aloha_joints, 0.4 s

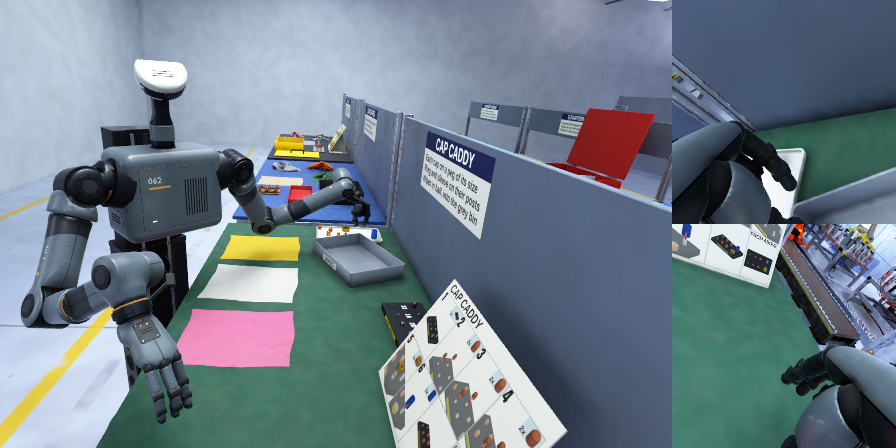R joints 13 27 -7 118 19 -89 21, 567 -273 131, 0 0 -100, 100 0 0, 96, tips 17 -13 122, 29 106 123, 6 107 125, -18 107 121. L joints -16 29 57 105 11 -88 34, 192 753 123, 0 0 -100, -10 -99 0, 12, tips 17 -26 123, 25 -67 125, 6 -43 75, -13 -41 66. Torso joints 667. Base. Camera 1164 -517 665, -62 71 -33, 74 67 6
[-0.275, 0.515, 0.994, 1.833, 0.187, -1.537, 0.587, 0.13, 0.017, -0.026, 0.123, 0.025, -0.067, 0.125, 0.006, -0.043, 0.075, -0.013, -0.041, 0.066, 0.230, 0.475, -0.121, 2.055, 0.340, -1.552, 0.372, 1.00, 0.017, -0.013, 0.122, 0.029, 0.106, 0.123, 0.006, 0.107, 0.125, -0.018, 0.107, 0.121, 0.667, 0.000, 0.000, 0.000]

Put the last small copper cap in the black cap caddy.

[-0.316, 0.515, 1.100, 1.741, 0.177, -1.487, 0.596, 0.13, 0.017, -0.026, 0.123, 0.025, -0.067, 0.125, 0.006, -0.044, 0.074, -0.013, -0.041, 0.066, 0.230, 0.475, -0.122, 2.055, 0.339, -1.553, 0.372, 1.00, 0.017, -0.013, 0.122, 0.029, 0.106, 0.124, 0.006, 0.107, 0.125, -0.018, 0.107, 0.121, 0.667, 0.000, 0.000, 0.000]
